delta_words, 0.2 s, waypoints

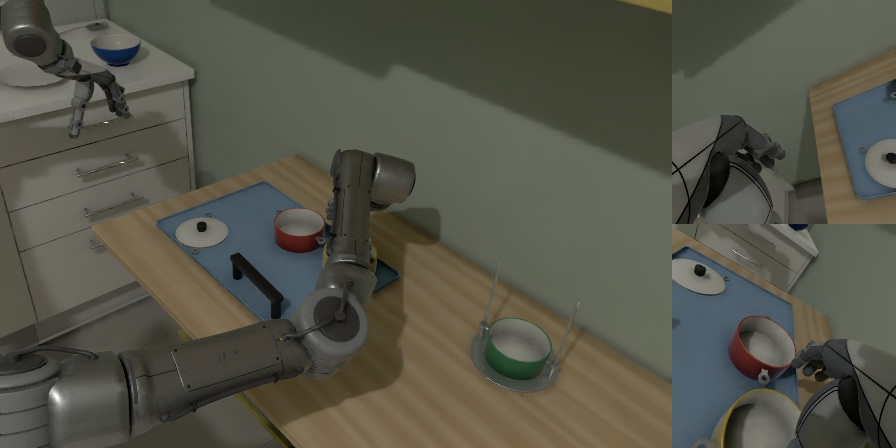R 75 748 1042, 0 100 0, -38 0 92, 104, tips 6 -31 122, 25 132 122, 6 132 122, -11 133 118. L -430 559 1134, 0 100 0, -45 0 -89, 104, tips 9 10 133, 25 -112 135, 6 -113 135, -11 -113 131. Base. Camera 830, 4 56 83, 100 -7 0

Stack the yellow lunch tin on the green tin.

R right 1t500500501i500500500r500500500 L right 0 tipaway 0 B500500500
